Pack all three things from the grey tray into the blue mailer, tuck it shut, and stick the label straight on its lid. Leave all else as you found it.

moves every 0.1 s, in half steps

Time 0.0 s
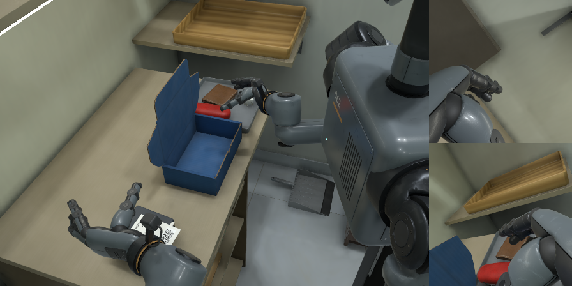C543 R505672487416544530534500594096t517487622i529606624m506607625r482607621e624657437 L445639366478507597595480523096t517513622i529394624m506393625r482393621e550675294

hold
B499500496
B497500484
B494500467
R504500502 L502498503 B492500451
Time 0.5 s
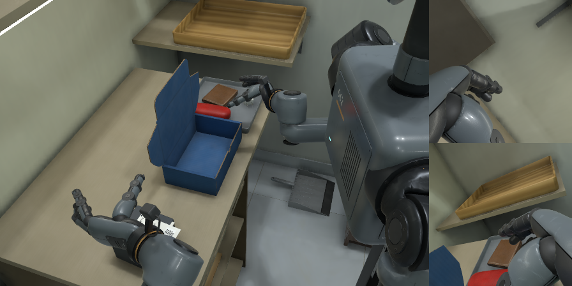C543 R513672491418544535539499592096t517487622i529606624m506607625r482607621e628658435 L445639374484506599597480517096t517513622i529394623m506393625r482393621e548675296

L503498505 B490501440
R504500502 B488501433
L501500502 B487501429
B487501429
B488501432
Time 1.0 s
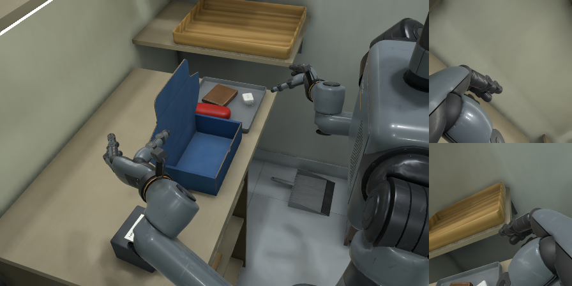C543 R551672505429544555561500579096t517487622i529606624m506607625r482607621e647657422 L455639409509507599598480492096t517513622i529394623m506393625r482393621e535675307

B489501440
B491500451
B493500465
R497500499 L498500497 B496500480
hold
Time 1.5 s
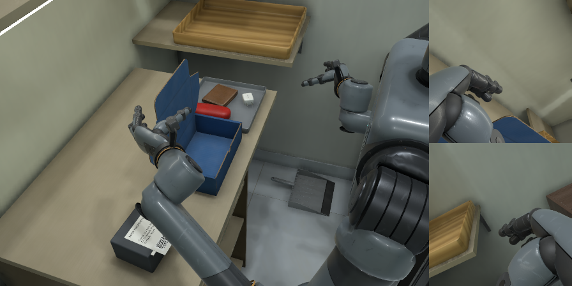C543 R573672509437544564572500570096t517487622i529606623m506607625r482607621e657657412 L465638427523507597596480478096t517513622i529394623m506393625r482393621e528675316

R495500499 L496502498
hold
hold
hold
hold
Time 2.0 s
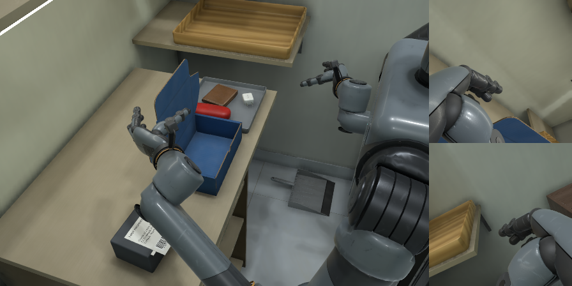C543 R572672508437544564571500570096t517487622i529606623m506607625r482607621e657658412 L464639426523507597596480479096t517513622i529394623m506393625r482393621e528675316

hold
hold
hold
Rr501494501
Rr503467498
Rr505439475
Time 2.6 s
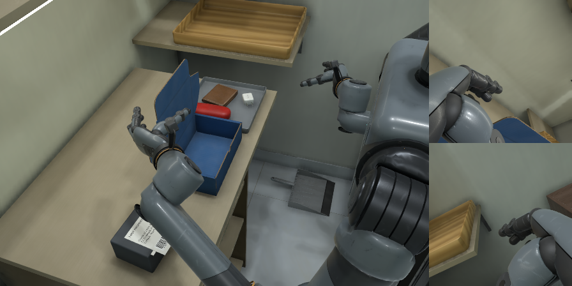C543 R572672508437544564571500570096t517487622i529606623m506607625r484586622e657658412 L464639426523507597596480479096t517513622i529394623m506393625r482393621e528675316

Rr504444454
Rr502468451
Rr500491472
hold
Rr500500495
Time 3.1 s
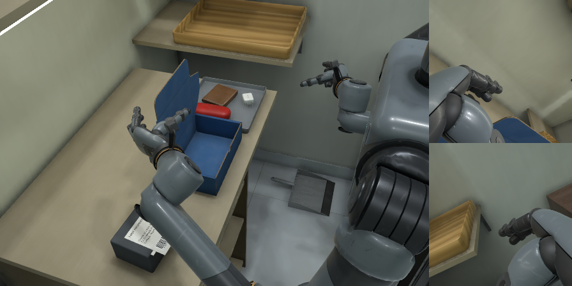C543 R572672508437544564571500570096t517487622i529606623m506607625r487540571e657658412 L464639426523507597596480479096t517513622i529394623m506393625r482393621e528675316

Lt500501500i500499500
Lt500506498i501493497m500496498r500499499
Lt500514493i502484491m500489494r499492496
Lt500519488i502479485m500481487r498484490
Lt500518487i502482486m500481486r498482488
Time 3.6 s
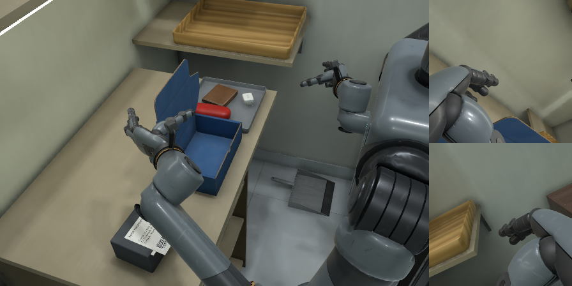C543 R572672508437544564571500570096t517487622i529606623m506607625r487540567e657658412 L464639426523507597596480479096t517528614i531378615m506379616r481382615e528675316

Lt500512491
Lt500506495i501495494m500493494r499494494
Lr499494495
hold
hold
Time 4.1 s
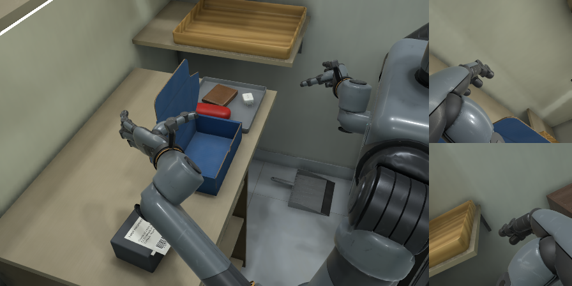C543 R572672508437544564571500570096t517487622i529606623m506607625r487540567e657658412 L464639426523507597596480479096t517537607i532371606m506369608r480369605e528675316

Lr500499499
R500502500500498500500
R499506503497496499500
R499512505495494499500
R495514508492490498500
R493518509489486497500
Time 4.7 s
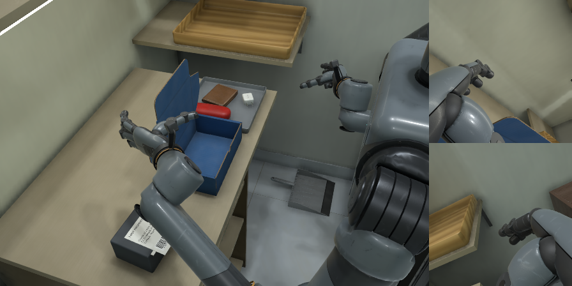C543 R571674509435547559568502573096t517487622i529606623m506607625r487540567e658657413 L464639426523507597596480479096t517536607i532370606m506369608r479369604e528675316

R494520510489484497500
R492522510487480498500
R492522510485478498500e520486525
R489520509485476498500e519486528
R486518508486472499500e521484532
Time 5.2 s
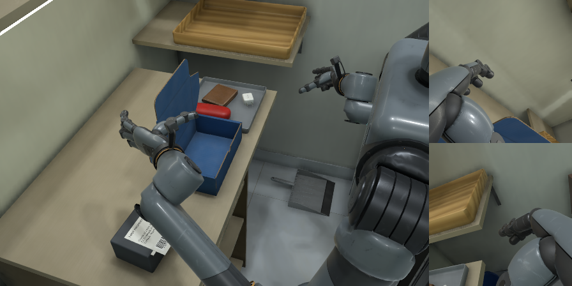C543 R568680511426555540553510584096t517487622i529606623m506607625r487540567e663654420 L464639426523507597596480479096t517536607i532370606m506369608r479369604e528675316

R482514506485470502500e523480535
R481510504486468504500e524476539
R479504503487468505500e521476543
R474498504488466507500e519476547
R469492502491466508500e517476553
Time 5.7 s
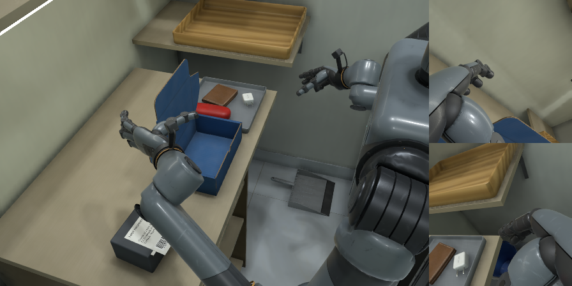C543 R562682511417555509525523594096t517487622i529606623m506607625r487540567e668648431 L464639426523507597596480479096t517536607i532370606m506369608r479369604e528675316

R464492503492466510500e512480558
R458494508492464507500e503488568
R449498516497464502500e490498581
R437506524500462496500e474508597
R424512533504458488500e454516611
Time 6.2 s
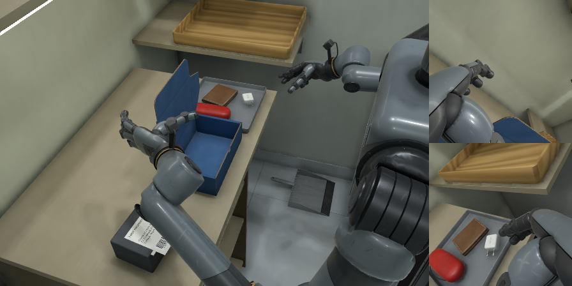C543 R549682513417552478491527596096t517487622i529606623m506607625r487540567e667646451 L464639426523507597596480479096t517536607i532370606m506369608r479369604e528675316

R418508542509458483500e439518616
R418498546511458479500e428514610
R423482546514460480500e423506602
R428462543516460484500e424492594
R435446539515460486500e426482586
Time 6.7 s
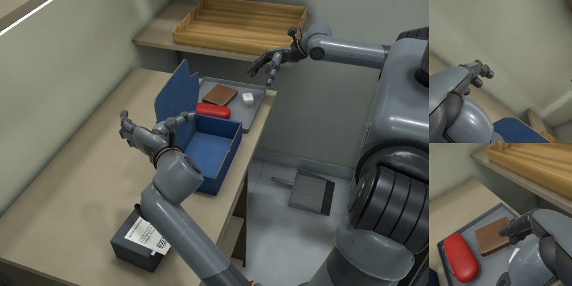C543 R528680524440567456459521588096t517487622i529606623m506607625r487540567e648648480 L464639426523507597596480479096t517536607i532370606m506369608r479369604e528675316

R442432535517462490500e428472575
R448420531516462492500e434466565
R454412525514464496500
R463406520513466499500
R471404515514468501500
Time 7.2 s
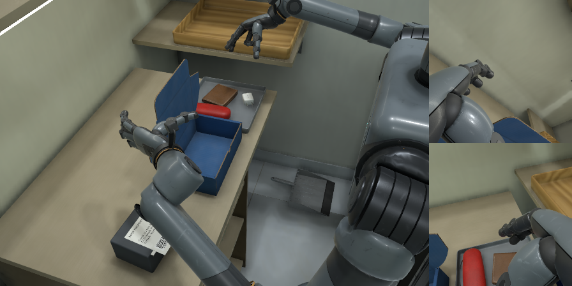C543 R515659531461577449431513572096t517487622i529606623m506607625r487540567e630639497 L464639426523507597596480479096t517536607i532370606m506369608r479369604e528675316

R478406511514472503500e461456532
R484412508512474504500e467458527
R489420504510478506500e475464520
R494432501509480507500e481466516
R496444500508484505500
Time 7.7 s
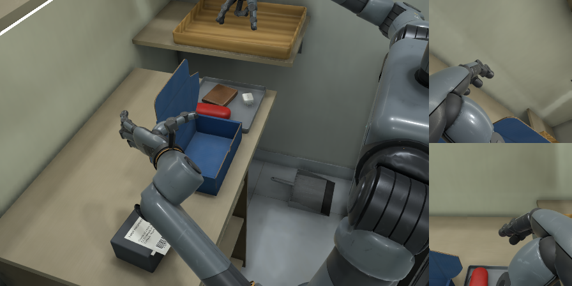C543 R512636533470581449416503555096t517487622i529606623m506607625r487540567e622628504 L464639426523507597596480479096t517536607i532370606m506369608r479369604e528675316

R497456499505488504500
R499470498504494502500
R500486500501498502500
hold
hold
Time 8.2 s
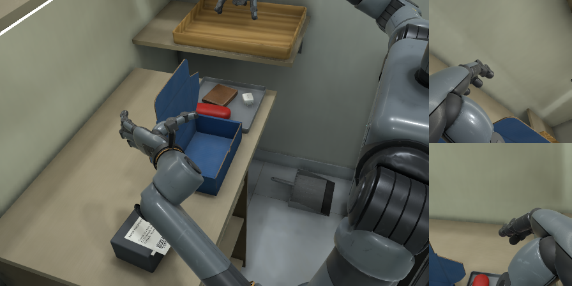C543 R511630533471582450413500550096t517487622i529606623m506607625r487540567e620626505 L464639426523507597596480479096t517536607i532370606m506369608r479369604e528675316

hold
hold
L500494500503500498500
L504484502509502492500e498498501
L508472505515502486500e495496499
L508462505523504479500e493496500
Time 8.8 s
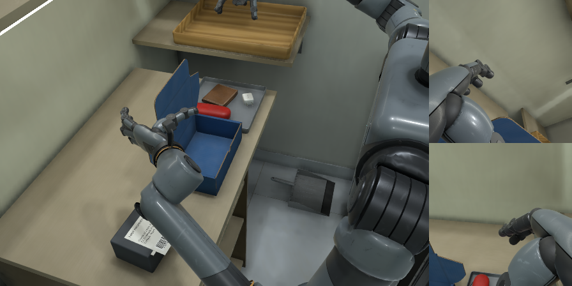C543 R511630533471582450413500550096t517487622i529606623m506607625r487540567e620626505 L465635427524499597594477476096t517536607i532370606m506369608r479369604e527675316

L508452505529506474500e492498502
L508442502534506468500e489496502
L507432500539508460500e488496503
L502426496546510452500e486494504
L497422490550512442500e484494505
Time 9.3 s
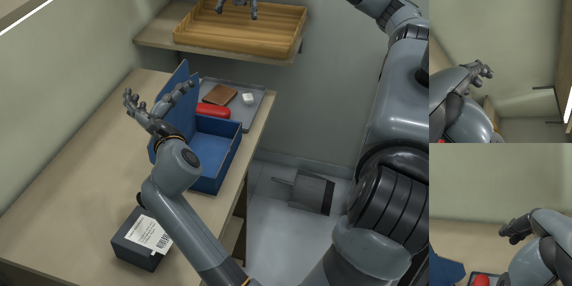C543 R511630533471582450413500550096t517487622i529606623m506607625r487540567e620626505 L467620427525465590583460462096t517536607i532370606m506369607r479369604e524674317

L489424486551516437500e484492505
L480426482553518429500e482492506
L469432479555520421500e481490507
L459444478555524413500e481490507
L447458478555526409500e481490507
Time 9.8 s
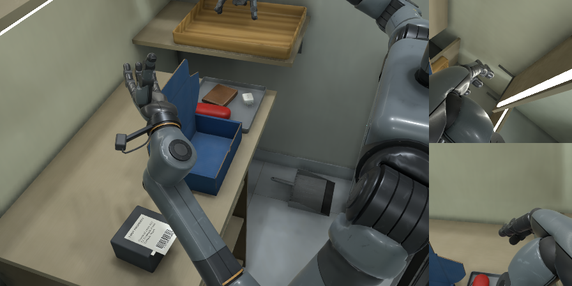C543 R511630533471582450413500550096t517487622i529606623m506607625r487540567e620626505 L459597421491416554534447422096t517537607i532370606m506369607r479369604e519671318

L438474481554528403500e480488505
L433492489554532396500e478486506
L431512497551532390500
L432534508549532387500
L439552518547532383500
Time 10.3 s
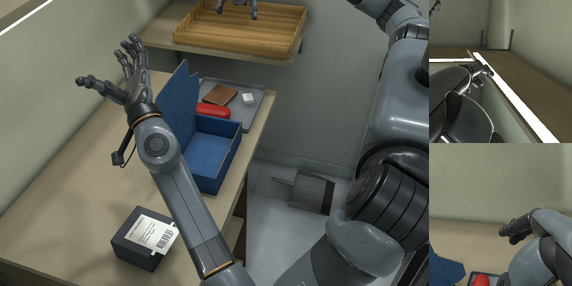C543 R511630533471582450413500550096t517487622i529606623m506607625r487540567e620626505 L439598418425439527472492404096t517537607i532370606m506369607r479369604e513667319

L447570529543530381500
L461584537539528381500
L477594544535526379500
L495600550530522379500
L509602546525518382500e479480503
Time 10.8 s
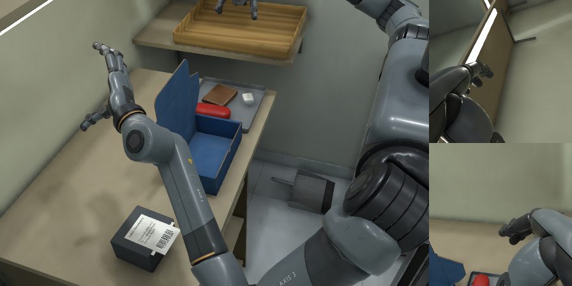C543 R511630533471582450413500550096t517487622i529606623m506607625r487540567e620626505 L429624429413526542480559422096t517537607i532370606m506369607r479369604e507663321

L512598528520510385500e480480493
L502588496516500390500e482480485
L493576472514492399500e487480478
L493562460512488407500
L499550459509488413500
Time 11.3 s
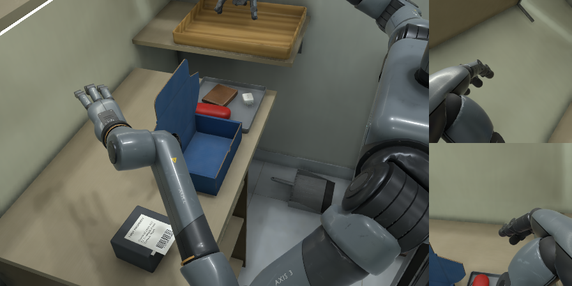C543 R511630533471582450413500550096t517487622i529606623m506607625r487540567e620626505 L431649428469579552545561435096t517536607i532370606m506369607r479369604e503658318

L509542464507490419500e491482477
L517532469505492427500e491480477
L520522472505492434500e493484481
L522516475505492441500e495486484
L522510478501494448500e496488486
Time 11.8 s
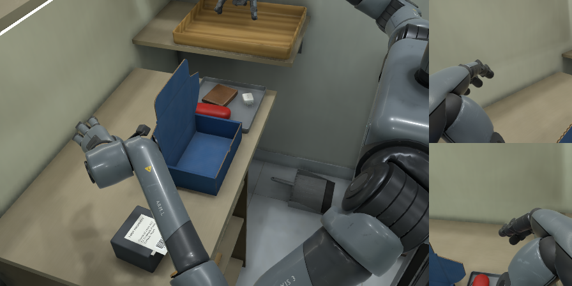C543 R511630533471582450413500550096t517487622i529606623m506607625r487540567e620626505 L437657420519580557579522443096t517536607i532370606m506369607r479369604e502654312

L522506482501496455500e496488489
L519502484502498464500e497490490
L515500486501498471500e498492492
L511498491499498479500
L509500495499500487500
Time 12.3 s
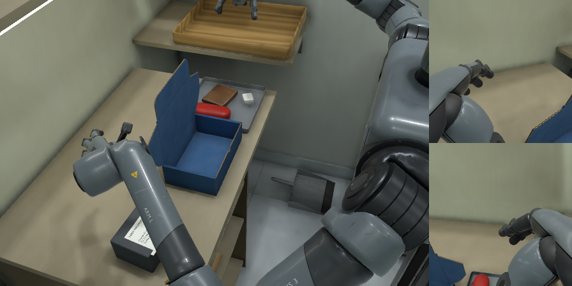C543 R511630533471582450413500550096t517487622i529606623m506607625r487540567e620626505 L443657416542569559584496445096t517536607i532370606m506369607r479369604e501652310

hold
hold
L500498500500500500500
hold
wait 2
R519538500502508499500t500503501i500498501m500497500 Lt500498501i500502503m500503503r500504503
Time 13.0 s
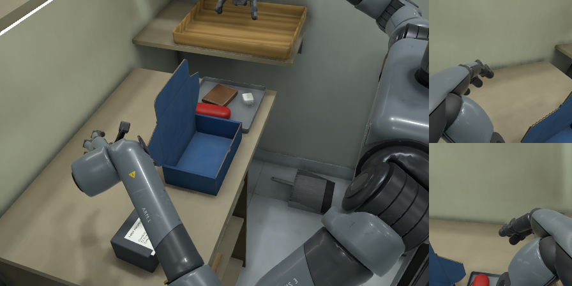C543 R511630533471582450413500550096t517487622i529606623m506607625r487540567e620626505 L444657416544568559583494445096t517536607i532370606m506369607r479369604e501652310

R535576500502516499500t500508502i499492501m500492500 Lt500494505i499508507m500508507r501509508
R544594499502520499500t500512502i499489501m500488500 Lt500489509i499511510m500512510r501513510
R545590501502520499500t500510501i499488500m500488500 Lt500489508i498513509m500512509r501512509
R542590500501520497500t500511500i499489500m500488500 Lt500488507i499513509m500513509r501513508
R539590500501520497500t500510500i500495500m500489500e549530461 Lt500491505i498514508m500513508r501512507
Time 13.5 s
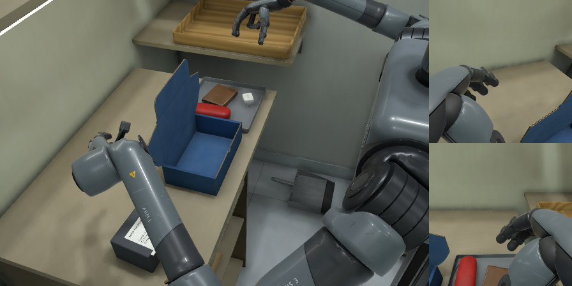C543 R522652534464583457423500564075t517500624i528591625m506592625r487540567e635636496 L444657416544568559583494445096t517524616i530384618m506383619r481384616e501652310

R539592500502520499500t500504500i499495500m500495500e548528460 Li499512506m500513505r501512505
R541592499502520499500t500504500i500496500m500496500 Li499513504m500513502r501511503
R541590499502520499500t500503500i500497500r500500499 Lt500498501i499510502m500512501r501510501
R542590500501520497500t500515499i500493500m500493499r500500497 Lt500498501i499508501m500513501r501512500
R542592500501520497500t500501500i500499500m500499500r500500499 Lt500497501i499510500m500513500r501511500
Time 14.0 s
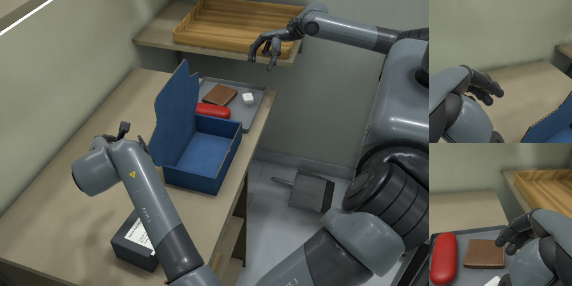C543 R531674534458584464435500576061t517508624i527586625m506585625r487540567e646645485 L444657416544568559583494445096t517517620i528401625m506401625r483401621e501652310

R537586499502518499500m500501500r500500501 Lt500492503i499512500m500511500r501511500
R522554498502512499500t500494500 Lt500488503i499512500m500512500r501512500
Rr500500501 Lt500489502i499512500m500512500r501512500
Lt500492501i499512500m500512500r501512500
R500500500 Lt500491500i499512500m500512500r501512500
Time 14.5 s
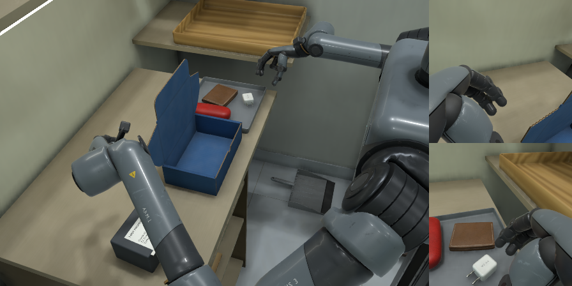C543 R537688534455584470444500583060t517509624i527585625m506585624r487540567e649649478 L444657416544568559583494445066t517504623i526421625m506422625r485421621e501652310

Lt500487500i499510500m500505500r501507500
Lt500487500i500505500m500505500r500505500
Lt500487500i500503500r500503500
Lt500487500
Lt500487500
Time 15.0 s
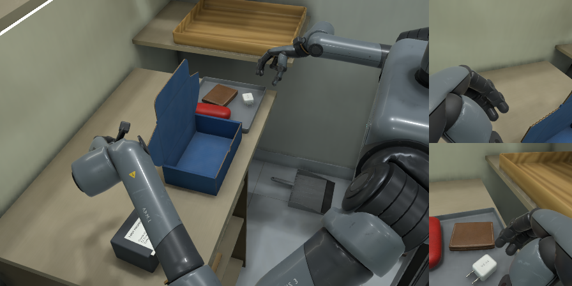C543 R537688534455584470444500583060t517509624i527585625m506585624r487540567e648649478 L444657416544568559583494445039t517486624i526430625m506431625r485430621e501652310

Lt500497500i500502500m500501500
Lt500488498i499508498m500504498
R498500501500496500500t500504500i500496500m500496500 Lt499497500i500501500m500500499
R494500506506484499500t500505500i500495500m500495500 Lt500494499i500502499m500501499
R487500510511472496500t500505500m500495500 Lt500501501i500495501m500498501
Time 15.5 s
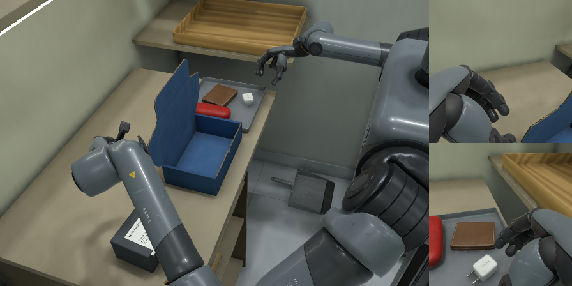C543 R537689535457585469440499580054t517511624i527582625m506582624r487540567e648648480 L444657416544568559583494445026t517475623i525434624m506432624r485430621e501652310

R486500511513468495500t500504500i500496500m500496500
R486500511511468496500t500505500r500500499 Li500497501
R486500511510468494500t500499500i500499500m500499500r500500499
R486500511512468493500t500503500i500498500m500498500
R487498510513468495500t499500500i500499500m500500501r500500501
